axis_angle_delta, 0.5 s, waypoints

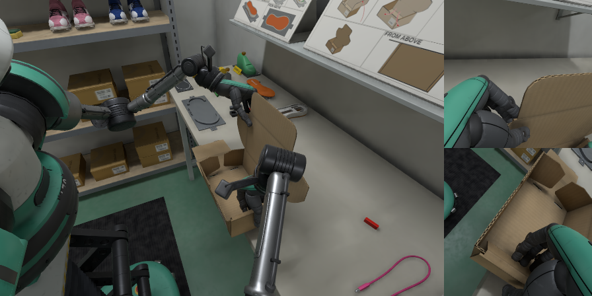R 478 -87 884, 1 -25 -97, -2 97 -25, 34, tips 15 24 124, 21 72 125, 4 73 125, -13 71 122, -28 72 109. L 567 94 1023, -1 -74 -67, -100 2 0, 0, tips 15 -38 124, 22 -51 126, 4 -52 124, -13 -50 121, -27 -49 109. Base. Camera 305 -367 1371, 27 72 -64, 92 -38 -4

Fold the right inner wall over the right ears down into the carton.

right position: 0.0 -0.2 -0.2; rotation: -0.73 0.66 -0.18 0.2; gripper: 3.0; thumb: 0.0 0.4 0.0; index: 0.0 0.1 0.0; middle: 0.0 0.0 0.0; ring: 0.0 -0.4 0.0; little: 0.0 -0.5 0.0
left position: 0.1 0.0 -0.3; rotation: 0.42 0.90 0.13 0.4; thumb: -0.1 -1.6 -0.6; index: -0.2 1.2 -0.5; middle: 0.0 0.1 0.0; ring: 0.1 0.3 -0.1; little: 0.0 0.0 0.0
base: 0.0 0.0 0.0
